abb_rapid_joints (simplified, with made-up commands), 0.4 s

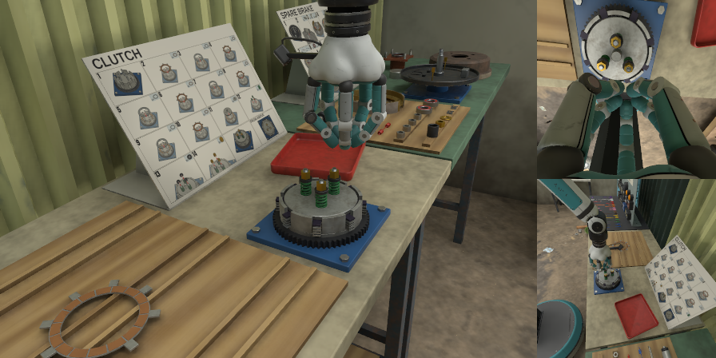R joints 5 27 114 0 39 138, 537 -38 155, 0 0 -100, -79 -61 0, 15, tips 0 -18 145, 13 -5 144, 8 12 144, -8 11 144, -13 -4 144. Torso joints 733. Camera 331 532 398, 46 -76 -45, -87 -49 -6
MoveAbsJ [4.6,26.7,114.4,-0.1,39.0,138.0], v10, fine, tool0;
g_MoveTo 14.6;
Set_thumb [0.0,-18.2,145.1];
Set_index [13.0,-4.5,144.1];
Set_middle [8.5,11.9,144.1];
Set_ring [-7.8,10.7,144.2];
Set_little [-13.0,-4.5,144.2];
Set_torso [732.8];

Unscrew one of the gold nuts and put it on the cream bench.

MoveAbsJ [3.5,28.5,113.3,0.0,38.4,154.6], v40, fine, tool0;
g_MoveTo 21.9;
Set_thumb [0.0,-19.2,146.6];
Set_index [18.0,-5.9,146.6];
Set_middle [11.1,15.8,147.1];
Set_ring [-11.4,14.9,147.1];
Set_little [-18.3,-6.1,146.9];
